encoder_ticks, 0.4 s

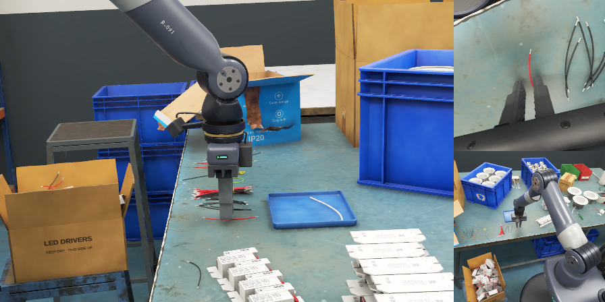R joints 73 66 72 0 43 20, 213 -500 20, 0 1 -100, 100 -7 0, 14. Torso joints 538. Camera -830 -512 403, 97 1 -26, -1 -100 -4
2879,2794,2863,2053,2541,2280,14,538

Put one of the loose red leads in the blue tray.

2880,2797,2862,2053,2540,2278,14,538
